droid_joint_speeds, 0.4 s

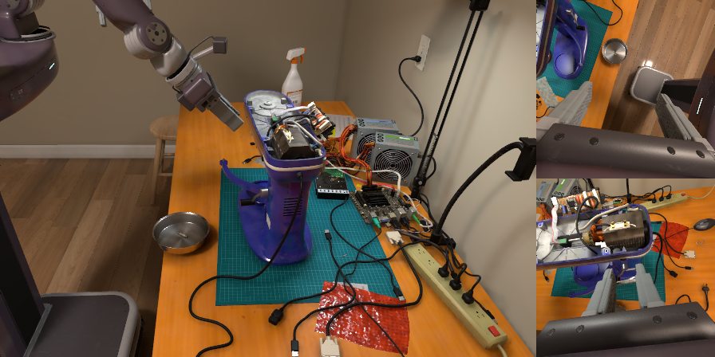R joints 0 13 50 82 134 10 37, 585 -161 1144, 66 12 -74, 18 -98 0, 31. L joints 0 -4 4 131 31 47 79, 334 104 1275, 10 -38 -92, -98 -18 -3, 94. Torso joints 892. Camera 585 -929 1499, 9 83 -55, 100 -7 4

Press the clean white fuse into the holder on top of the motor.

[-0.11, 1.22, -1.68, 0.29, -0.75, -0.22, 0.92, 1.00, 0.00, -0.01, 0.00, 0.01, 0.00, 0.00, 0.00, 0.00, 0.000]
